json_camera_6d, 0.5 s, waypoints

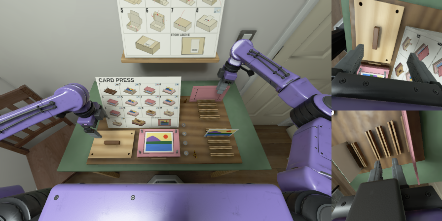R 294 -113 683, -10 66 74, 15 -73 67, 24. L -299 69 580, 0 54 84, 0 -84 54, 94. Base. Head 0 57. Camera 702, 0 -54 -84
{"right": {"position": [0.294, -0.113, 0.683], "rotation": [-0.983, -0.181, 0.024, 0.151, -0.727, 0.670], "gripper": 0.024}, "left": {"position": [-0.299, 0.069, 0.580], "rotation": [-1.000, -0.003, 0.001, 0.003, -0.841, 0.541], "gripper": 0.094}, "base": [0.000, 0.000, 0.000], "head": [0.001, 1.000]}

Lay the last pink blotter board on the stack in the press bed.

{"right": {"position": [0.322, -0.143, 0.739], "rotation": [-1.000, 0.006, -0.001, -0.005, -0.843, 0.538], "gripper": 0.024}, "left": {"position": [-0.299, 0.069, 0.580], "rotation": [-1.000, -0.003, 0.002, 0.003, -0.841, 0.542], "gripper": 0.094}, "base": [0.000, 0.000, 0.000], "head": [0.002, 1.000]}
